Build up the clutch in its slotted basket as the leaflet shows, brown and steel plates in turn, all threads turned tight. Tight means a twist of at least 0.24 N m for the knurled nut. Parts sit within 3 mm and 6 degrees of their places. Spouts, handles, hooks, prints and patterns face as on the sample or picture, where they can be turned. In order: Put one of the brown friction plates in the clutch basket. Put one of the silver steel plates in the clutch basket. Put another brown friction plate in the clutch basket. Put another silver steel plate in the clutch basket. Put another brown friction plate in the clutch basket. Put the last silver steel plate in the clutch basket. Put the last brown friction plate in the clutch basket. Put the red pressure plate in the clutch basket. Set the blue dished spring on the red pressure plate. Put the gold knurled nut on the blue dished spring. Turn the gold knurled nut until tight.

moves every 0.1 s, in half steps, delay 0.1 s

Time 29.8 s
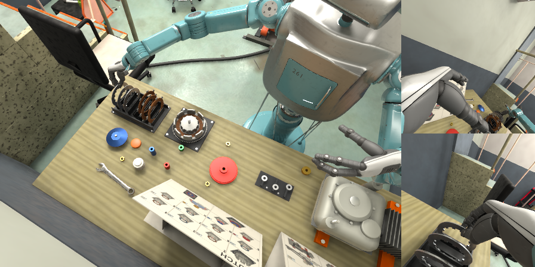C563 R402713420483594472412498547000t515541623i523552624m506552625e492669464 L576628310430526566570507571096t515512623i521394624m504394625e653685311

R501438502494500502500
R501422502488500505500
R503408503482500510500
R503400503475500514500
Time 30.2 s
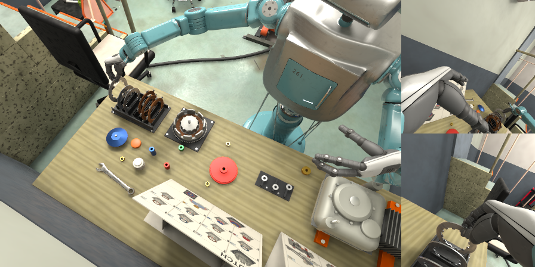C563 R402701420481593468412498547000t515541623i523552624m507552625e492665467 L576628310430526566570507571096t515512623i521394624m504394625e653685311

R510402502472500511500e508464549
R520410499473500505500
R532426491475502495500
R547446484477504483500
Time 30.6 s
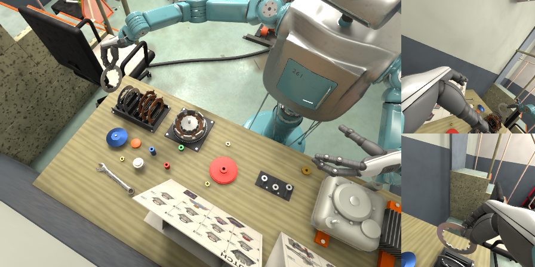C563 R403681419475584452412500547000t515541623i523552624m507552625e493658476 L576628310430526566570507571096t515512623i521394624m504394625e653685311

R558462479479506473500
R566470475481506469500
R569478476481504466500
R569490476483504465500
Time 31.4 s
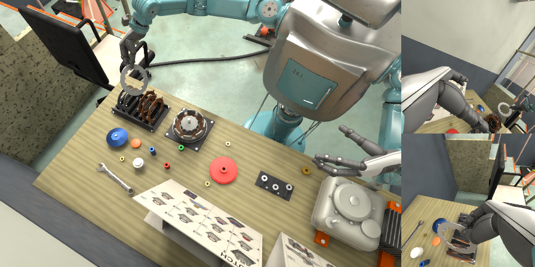C563 R431672409503572431426548547000t515541623i523552625m507552625e494655480 L576628310430526566570507571096t515512623i521394624m504394625e653685311

R569540476483504465500e511494525
R569540476483504465500e512490526
R567546474483504465500e513484528
R567554474483504465500e515478530
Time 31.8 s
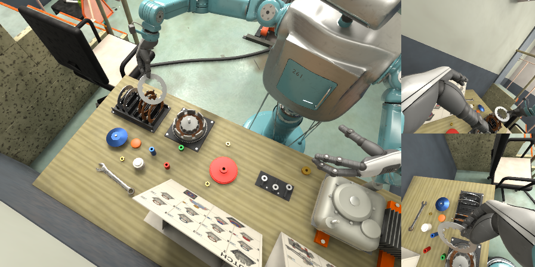C563 R446680404518561422443571542000t515541623i523552625m507552625e496654485 L576628310430526566570507571096t515512623i521394624m504394625e653685311

R566568478483504467500e512480524
R563578478483504467500e510484518
R563586478484504469500
R561590476484506469500
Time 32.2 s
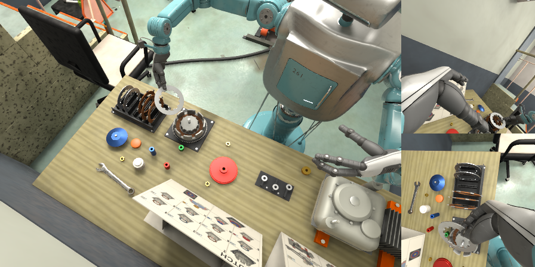C563 R461693398528545415464587534000t515541623i523552625m507552625e499650490 L577628310430526566570507571096t515512623i521394624m504394625e653685311

R556588479485504470500
R551578483486504475500
R541560486489502481500
R526538491494502487500
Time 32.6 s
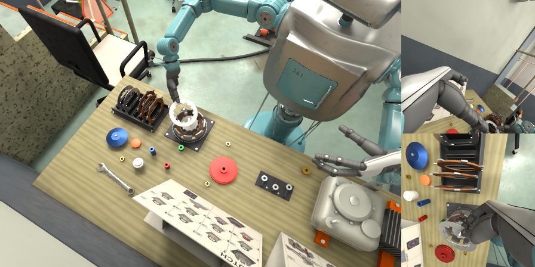C563 R473710394533529410484595526000t515541623i523552624m507552625e500657490 L576628310430526566570507571096t515512623i521394624m504394625e653685311

R513520494
R506510498497500497500
hold
hold
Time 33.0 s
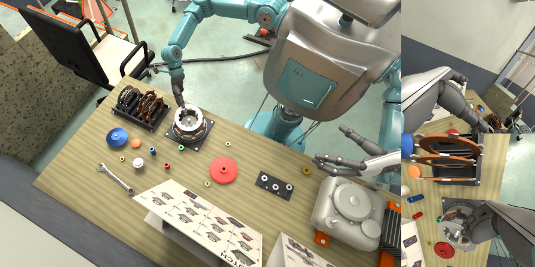C563 R477716392534524409491597523000t515541623i523552624m507552625e501661490 L577628310430526566570507571096t515512623i521394624m504394625e653685311

Rt504535480
hold
hold
R502504499501500502500
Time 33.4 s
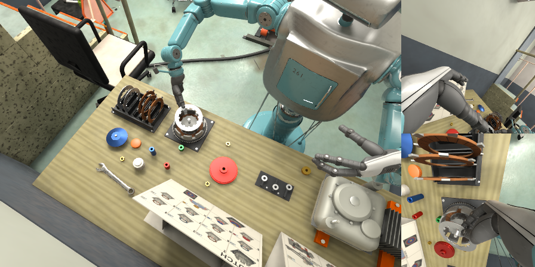C563 R477716392534524409491597522000t515541623i523552624m507552625e501662490 L577628310430526566570507571096t515512623i521394624m504394625e653685311

R502508496
R502514496500500503500
R500518494500502506500
R502520496
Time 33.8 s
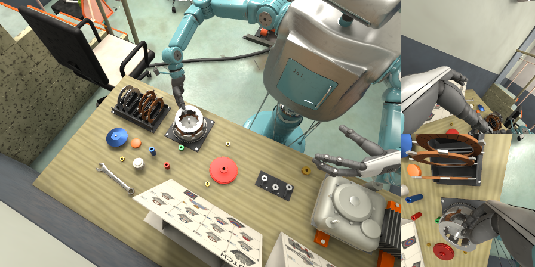C563 R477718392534525409489597523000t515541623i523552624m507552625e501663490 L577628310430526566570507571096t515512623i521394624m504394625e653685311

R502518496
R499516498501500502500
R500514500
R500510500
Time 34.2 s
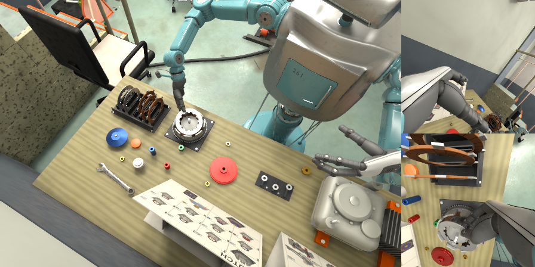C563 R477722391533526409487596523000t515541623i523552624m506551625e502666489 L577628310430526566570507571096t515512623i521394624m504394625e653685311

R500508500
hold
hold
R497500500510500502500t502519492i498491496m499491495
R497494500521500506500t500501500i500499500m500499500
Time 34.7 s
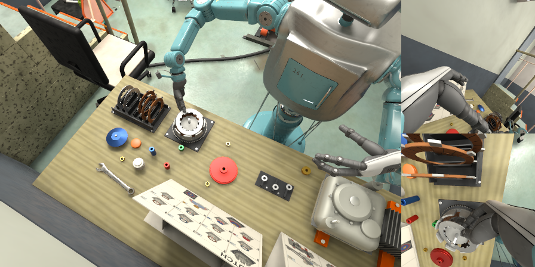C563 R477722391533527409487596524000t515541623i523552624m506551624e502666489 L577628310430526566570507571096t515512623i521394624m504394625e653685311

R497490500528500508500t500499500i500501500m500501500
R500490503532500510500t500499500i500502500m500501500
R500490506533500511500t500499499i500502499m500501499
R498490507533500511500t500498500i500502500m500502499
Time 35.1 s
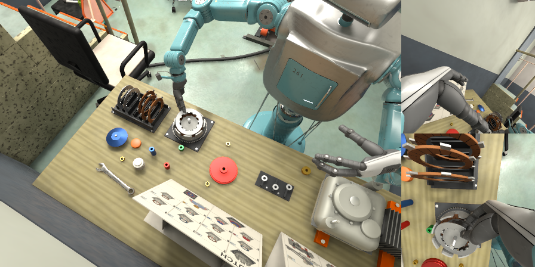C563 R477722392531545416483589541000t515538624i523554625m507553625e500666486 L577628310430526566570507571096t515512623i521394624m504394625e653685311

R497492508533500511500t500491500i500510500m500511499
R497492508533500508500t500489501i500512501m500516500
R498494507531500508500i501509501m499515500
R498496507528500508500m500505500
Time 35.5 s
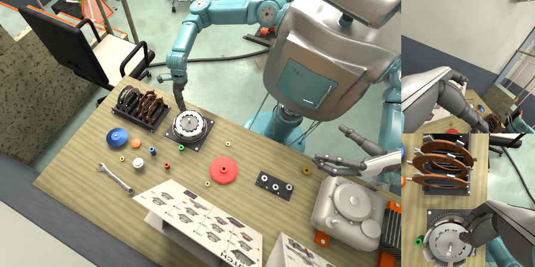C563 R476721394526566429476575561017t515531624i523563625m507563625e497668479 L577628310430526566570507571096t515512623i521394624m504394625e653685311

R500496506521498506500m500499500
R498496504
R498498501503500500500m500498501
R500500500
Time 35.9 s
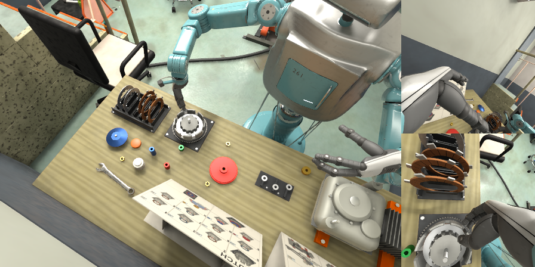C563 R476720395523577440473564571026t515527624i524567626m506568625e496670474 L577628310430526566570507571096t515512623i521394624m504394625e653685311

Rm500499500
hold
hold
R496494501501498504500t500505500i500494500m500495500
R488486505504494507500
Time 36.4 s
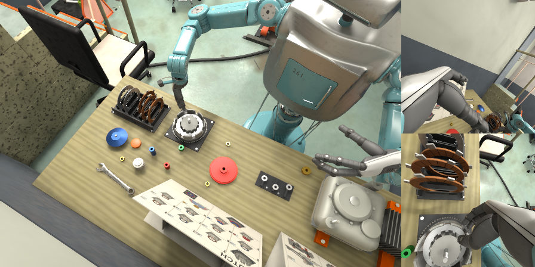C563 R476720396523577440473564572025t515527624i524567626m506567625e496670474 L577628310430526566570507571096t515512623i521394624m504394625e653685311

R478474508505490512500t500505500i500494500m500495500
R466464513507486518500t500500499i500498500m500499500
R456452516510482523500t501507499i499495499m500497499
R450446519512480526500t500501500i500500499m500498500
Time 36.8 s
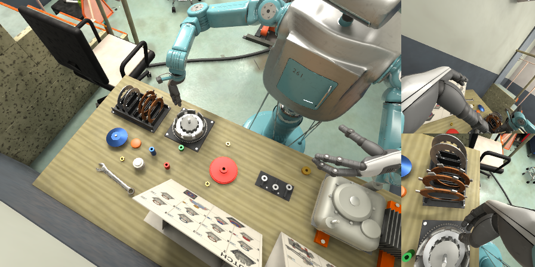C563 R470714398520581445460558571015t515531624i524560626m506562625e495668474 L577628310430526566570507571096t515512623i521394624m504394625e653685311

R450444519513478528500t500503499i500498499m500498499
R450446519512478529500t501509497i499496498m500495498
R447454519512478529500t500501500i500500501m500499500
R449466520512478529500t500505499i500499500m500498500
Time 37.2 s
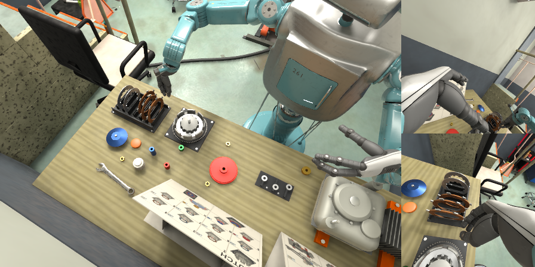C563 R459703402510589455439541567003t516539622i523556624m506557624e493663474 L577628310430526566570507571096t515512623i521394624m504394625e653685311

R449480520512478529500t500508498i499497499m500496499
R449490520512478529500t499496501i500502500m500502501
R449496520512478526500t499493502
R450498519512478526500
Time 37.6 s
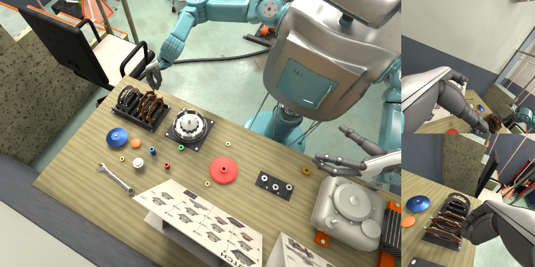C563 R447699406497593464422521559002t515540622i523557624m506557624e494659477 L577628310430526566570507571096t515512623i521394624m504394625e653685311

R456498516509480526500
R463498516508484522500m500501500
R475498511505490515500
R485500505502494509500
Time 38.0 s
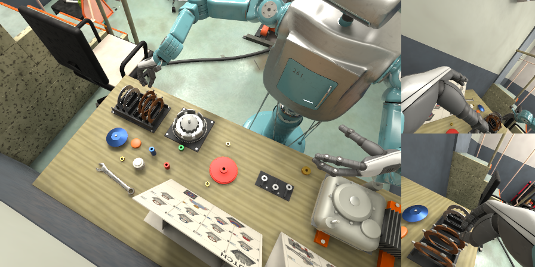C563 R438699410486594469412503548010t515534624i523559625m506560625e495657480 L577628310430526566570507571096t515512623i521394624m504394625e653685311

R494500502
R497500503501498502500
R498500501501500502500
hold
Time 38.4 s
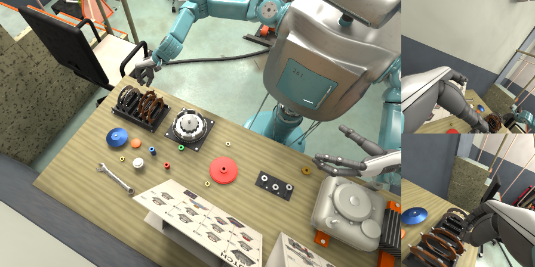C563 R437699411484594470411500546010t515534624i523559625m506560625e495657481 L577628310430526566570507571096t515512623i521394624m504394625e653685311

hold
hold
R499506498497498497500
R497514497494498492500
R496526495489496483500
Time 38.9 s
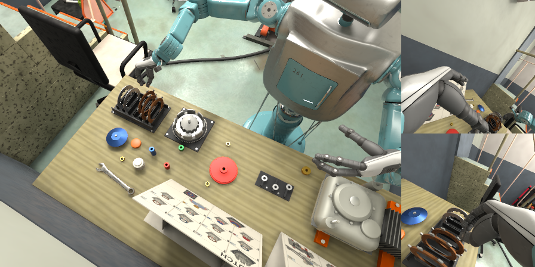C563 R437699410485594469411501546010t515534624i523559625m506560625e495657481 L577628310430526566570507571096t515512623i521394624m504394625e653685311

R494534492486496478500
R492536491489496481500
R494536490493496485500
R495532491
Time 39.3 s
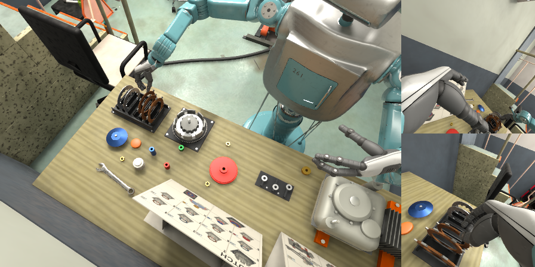C563 R436705409498592461411516543010t515534624i523559625m506560625e495658481 L577628310430526566570507571096t515512623i521394624m504394625e653685311

R496526493t500502500i500499500m500498500
R498518494t500504500i500496500m500495500
R497510497
R499506498t500503500i500496500m500495500
